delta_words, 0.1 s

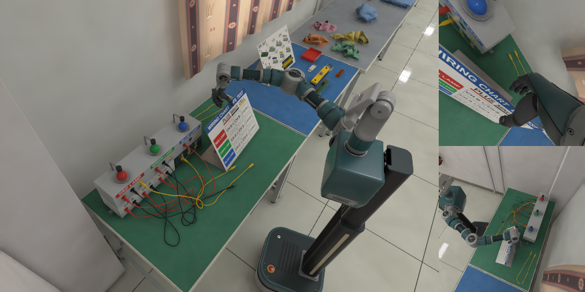R 79 990 1144, 54 84 -5, -74 50 46, 65, tips 15 4 125, 21 82 126, 4 86 125, -13 86 122, -28 84 109. Base. Camera 1249, 4 76 65, 100 -5 0

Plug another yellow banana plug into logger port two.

R right 9 down 19 near 7 tipaway 0 close 17t500508499i500488500m500488500r500488500l500489500 B500500500
